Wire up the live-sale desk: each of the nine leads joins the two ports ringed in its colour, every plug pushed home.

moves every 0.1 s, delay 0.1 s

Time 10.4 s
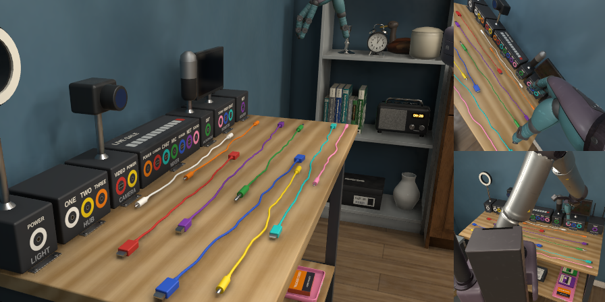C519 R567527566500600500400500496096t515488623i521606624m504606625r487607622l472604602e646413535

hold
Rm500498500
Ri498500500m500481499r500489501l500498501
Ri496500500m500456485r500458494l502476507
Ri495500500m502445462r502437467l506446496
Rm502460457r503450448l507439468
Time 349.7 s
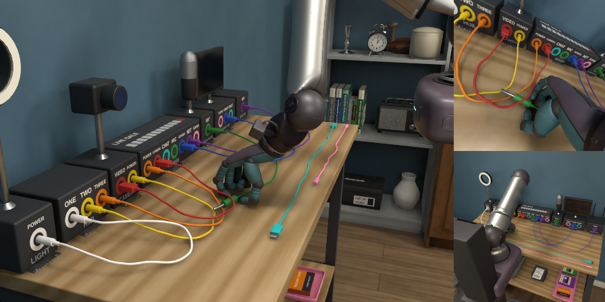C519 R509602467488598485422500563013t517527606i518567608m506544574r490540566l478539560e548477504

Ri499500500
hold
hold
hold
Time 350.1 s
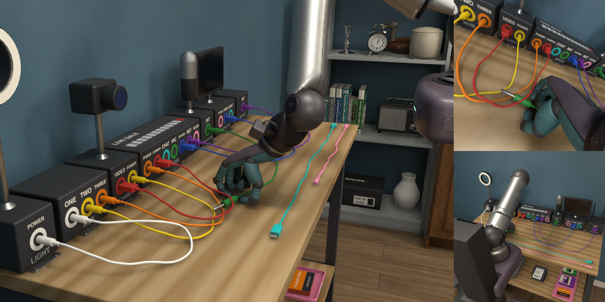C519 R509602467488598485422500563013t517527606i517567608m506544574r490540566l478539560e548477504

R500500499
R498499496t501499501e499502501
R497500494
R497501494
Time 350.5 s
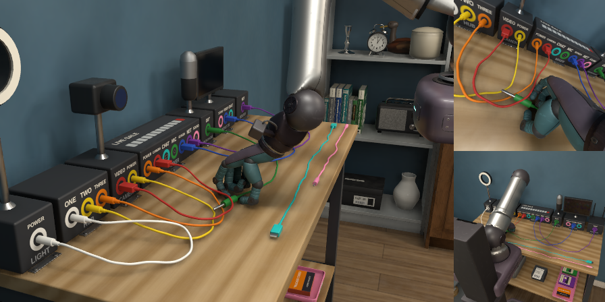C519 R509602467488598485422500563013t517527606i517567608m506544574r490540566l478539560e548477504

Rt500499501
hold
R500501499
hold
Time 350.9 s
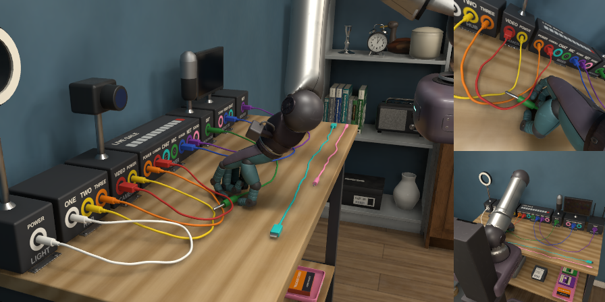C519 R507602465488598485422500563014t517527606i517567608m506544574r490540566l478539560e548478503

hold
Rt501504501i501495500
Rt501505500
Ri501495500
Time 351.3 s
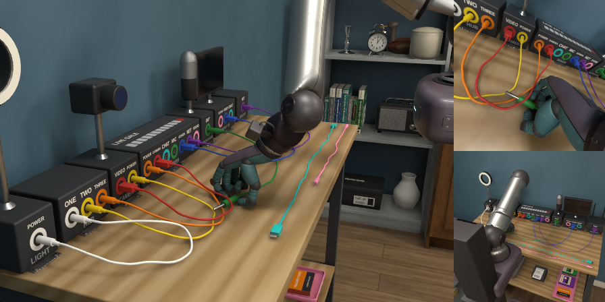C519 R507602465488598485422500563013t517527606i517566608m506544574r490540566l478539560e548478503

Ri500495500
Ri500495500
R501500500t500502500i500495500
Rt500503500i501495500
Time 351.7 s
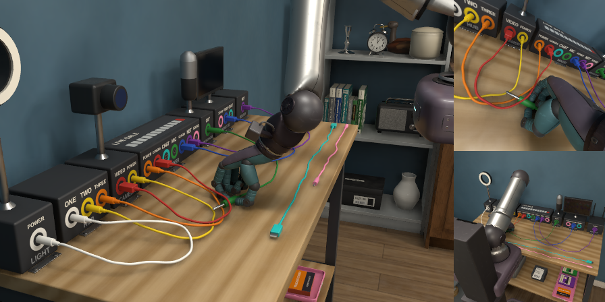C519 R507602465488598485422500563005t518532606i518560608m506543574r490540566l478539560e548478503

Rt500503499i500496498r500500499
Rt501512494i502488493m500500497r500500497l501501498
Rt502520488i504481487
Rt503520488m500500497r500500497l501500497
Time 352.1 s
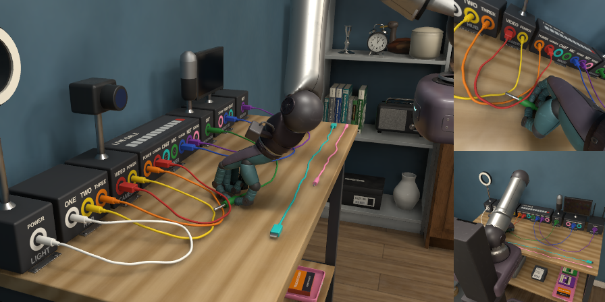C519 R507602464488598485422500563002t517533606i518557607m506543574r490540565l479539559e548478503

Rt502516492i503485491m500500497r500500497l501500497
R501499501t502511496i502489494m500500497r500500497
Rt501509497i501490495m500500497r500500497l500500498
R501499501i502489495m500500497r500500497l500500498
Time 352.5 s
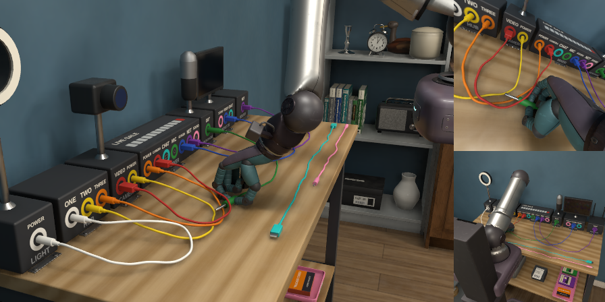C519 R507602464488598485422500563001t517535605i519557607m507544569r491540561l479540556e548478503

Rt501510495m500500497l500500498
R501499501m500500497r500501497l500501498
R503498502
R505497505m500501498l500501498
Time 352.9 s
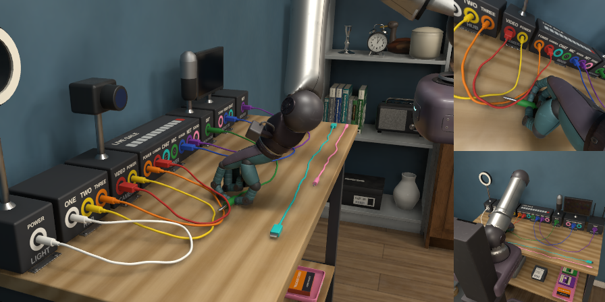C519 R507602465488598485422500563001t517534606i521557608m507544565r491540558l479540553e548477503

R510496511m500501498r499501499
R514497517
R520498523
R523499527i499488493r500502499l500501499
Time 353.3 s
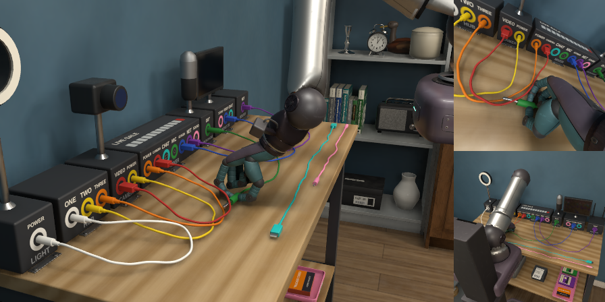C519 R510601467488598485422500563001t516535606i522557609m507545563r490541557l479541551e549476505

R525499529
R525499530
R524498528e516496524
R522495525
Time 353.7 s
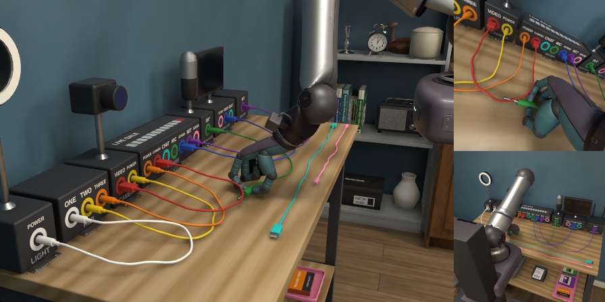C519 R517601477488598485422499563001t516535606i521557609m507545563r490543556l478542550e554474511

R516488520
R510481516500501500500
R504478513500509500500
R499478513500518500500
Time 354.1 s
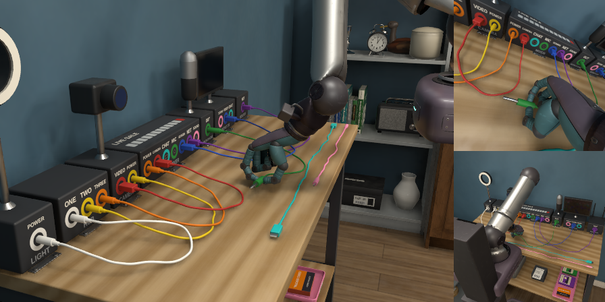C519 R523597484488598485422500563001t516535606i521557609m507545563r490543556l478542550e560470517

R492481515500528500500
R485484518500535500500e498490485
R479488520500539500500
R475492519500540500500t502512494i500487492
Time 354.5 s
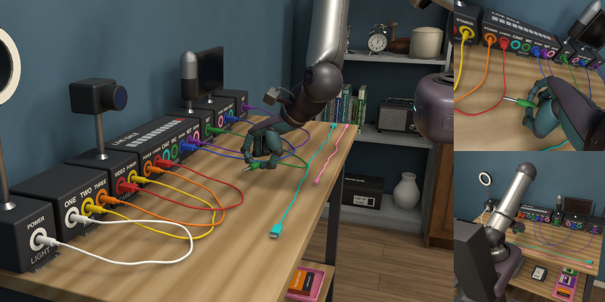C519 R520591489484598489442500582001t516535606i521557609m507545563r490543556l478542550e562464513

R474497520500541500500
R473499519500541499500t503514493i501485491
R474502519500541499500t503512495i502487493
R474504518500540500500e481527499
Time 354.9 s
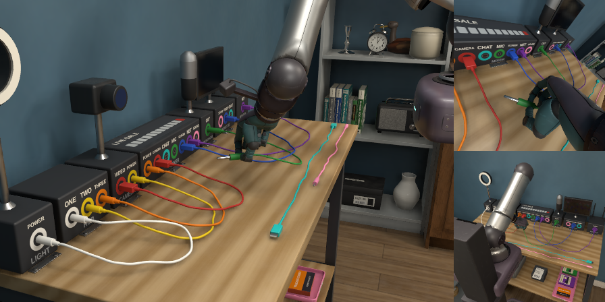C519 R512589496481598496480500598001t516535606i519557608m507545563r490543556l478542550e558466510

R477505516500536500500t502514493i503485491
R478505515500530500500t502516491i504483489
R474506517500519500500t502519489i504481487
R469507518500510500500t503520488i504480485
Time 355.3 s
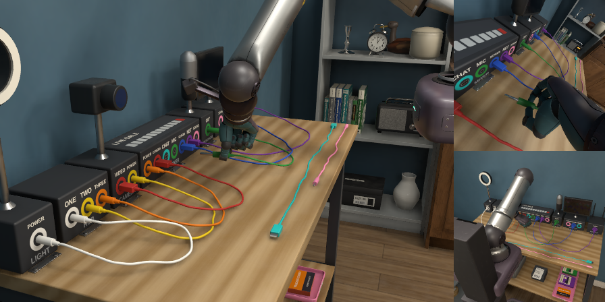C519 R504591502481598505524500597001t517534606i518557609m507545563r490543556l478542550e552475509

R469506517i504480486
R473504514t503515492i503484489m500501499r500501499
R483502508t502510496i502488493
hold
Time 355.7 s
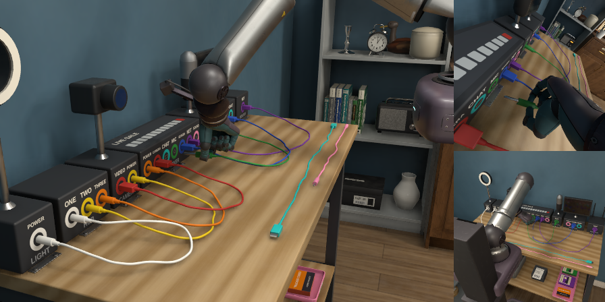C519 R492593508483598507536500593001t516535605i519557609m507545563r490543555l478542550e548482509

hold
Rr499500500
R501499501
hold
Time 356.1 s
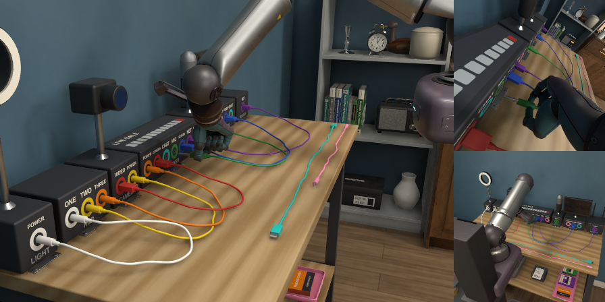C519 R490593509482598507536500593002t516534606i518557609m507546562r490544555l478542550e548483509

hold
hold
R501499501
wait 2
R500499502500506500500
R498499503500512500500
R496499504499513500500
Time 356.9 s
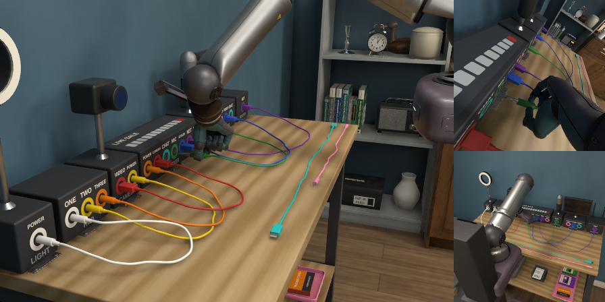C519 R490593509482598508537500593002t516534606i518557609m507546562r489544555l478542550e548483509

R495499503499509500500
R496499503
R496499502
R496499502
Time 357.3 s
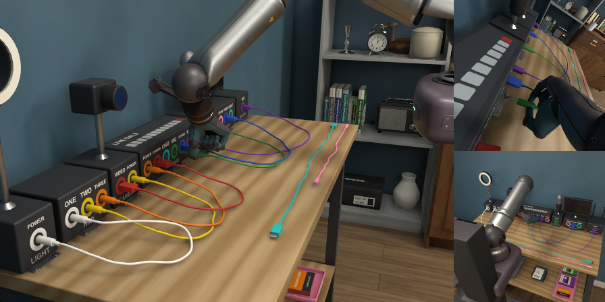C519 R488593510483598509548500588002t516534606i518557609m507546562r489544555l478542550e546486509

R496499502
R496500503
R497500503
R498499502t501511494m500500501
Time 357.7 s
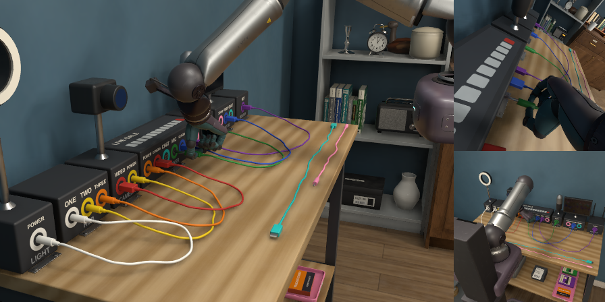C519 R487593511484598509548500588002t516534606i518557609m507546562r489544555l478542550e546486508

hold
hold
hold
R500500500506500498500t502512494i503486491
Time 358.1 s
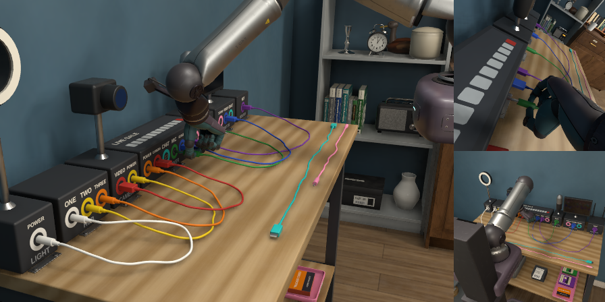C519 R486593511484598509548500587002t515534606i518557609m507546563r489544555l478542550e546487508

R499500500512500496500
R499500500517500494500
R498498500519500493500
R498499500519500493500
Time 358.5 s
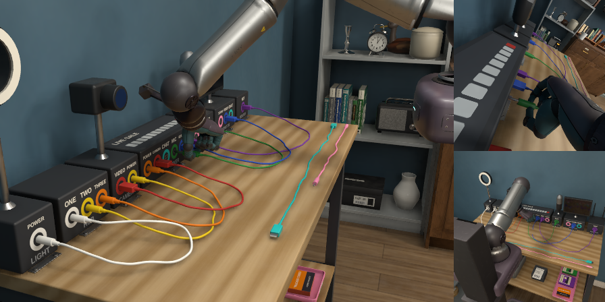C519 R486593512488597522548486587002t515534606i518557609m507546563r489544555l478542550e543490503

R498499500519500493500
R498499500518500493500
R497498501517500494500
R496498501514500495500
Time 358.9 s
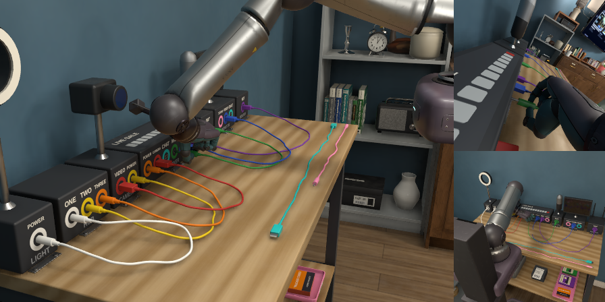C519 R485593513496591542546464581002t515534606i518557609m507546563r489544555l478542550e538497493

R496499502510500497500t501514493i503485490
R494500503t502516491i504482487
R493499504t503519489i504480485
R492499504t503521487i504478483
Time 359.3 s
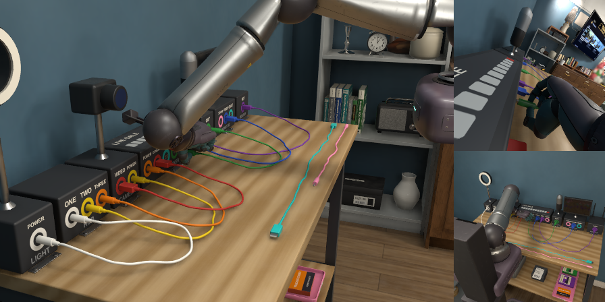C519 R484592513500586551545454577001t514535606i519557609m507546563r489544555l478542550e536503487

R492499503t504523486i505477481
R491498504t505524484i505475479
R491499504
R490498504
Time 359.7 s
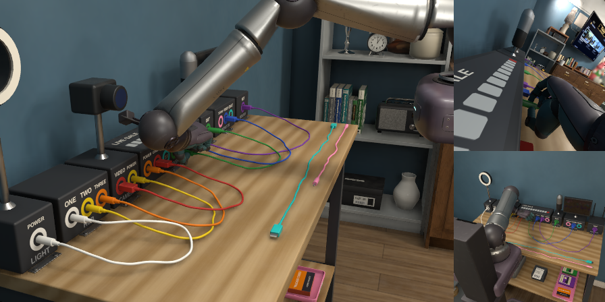C519 R482593514500585552545453576000t512536605i519557608m507546563r489544555l478542550e535505486

R488498505
R488498505
R489497505
R491497504
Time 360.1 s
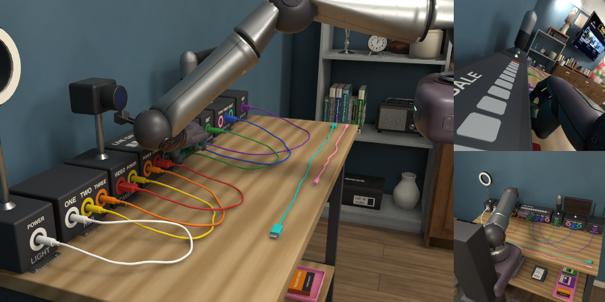C519 R479593515500585552545453576000t511537604i519557608m507546563r489544555l478542550e535507486

R493497503t510523484i506475480
R499498502500499500500
R505498500
R505498500
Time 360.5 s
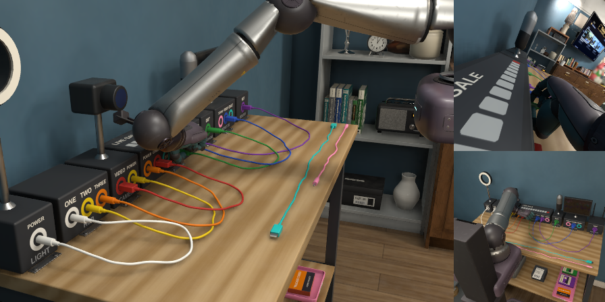C519 R479593515500585552545453576000t511537604i518557608m507546563r489544555l478542550e535508485

hold
hold
R503498501t508522485i506476482
Rt507519489i505480486m500500499
Rt507521487i505478484
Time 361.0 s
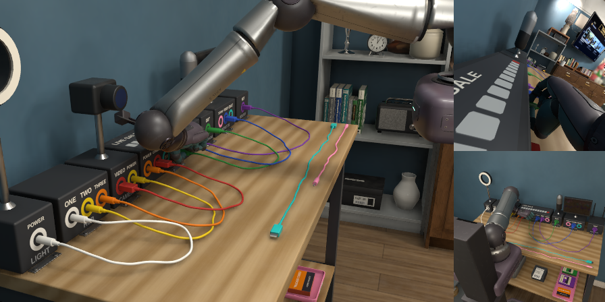C519 R479593515500585552544453577000t513536605i518557608m507546563r489544555l478542550e535506486

R502499500t507522486i505477483
hold
Ri505477482
Rm500500501
Rt505514492i503485490
R503499500t501503499i501497499m500500499
Rt500498500i500501500m500500499
Rt500496500i500503500
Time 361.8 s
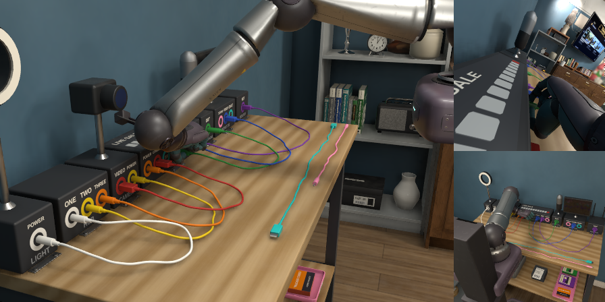C519 R480593515500585552544453576001t513536605i519557609m507546562r489544555l478542550e535506486

R503499501t501492500i499508499m500499502r500499501l500499501
Rt502490501i498510498m500499506r501496503l501497503
Rt504495501i499507499r500499504l500499504
Rt503500500i499502499m500500506r500501506l501498504
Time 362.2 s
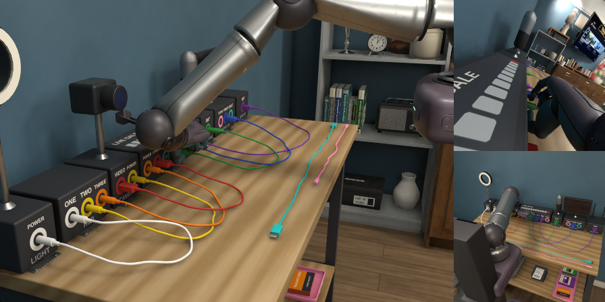C519 R480592515500585552544453576013t514527606i518565608m507545564r490542557l478541551e535506486

R502498499t502502500i500499500m500500506r500499506l501499505
R505492495r500500504
R511485491m500499504r500500502l500501503
R518478489r500500502l500500502
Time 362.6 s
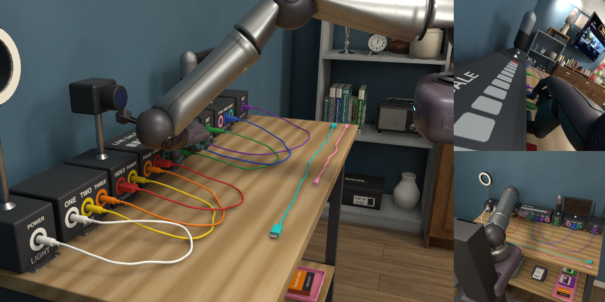C519 R480592514500585552544453577014t517527606i517567608m507544572r490541563l479539557e535505486

R527474493
R539474504
R545476514r500499501
R545480519
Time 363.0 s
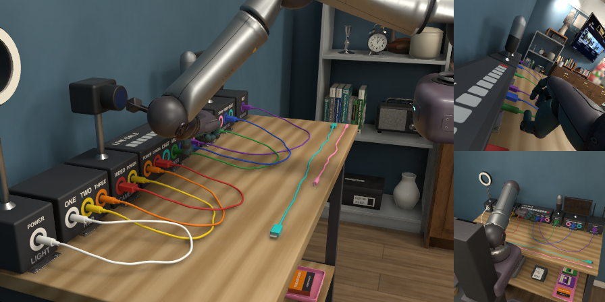C519 R488584512499585552544453577013t517527606i517567608m507543574r490541565l479539559e538494489

R536485516
R522490510
hold
R504498502
